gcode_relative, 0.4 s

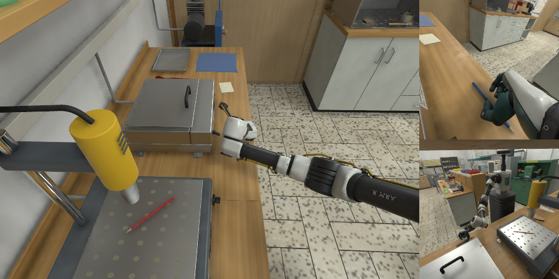R 351 -749 20, 23 -35 -91, -84 -55 0, 13, tips 18 27 106, 17 67 108, 6 43 74, -10 40 66, -21 39 59. Camera 432 -49 718, 5 -69 -72, -100 -5 -2

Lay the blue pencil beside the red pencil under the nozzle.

G91 G1 X-0.7 Y0.0 Z-20.1
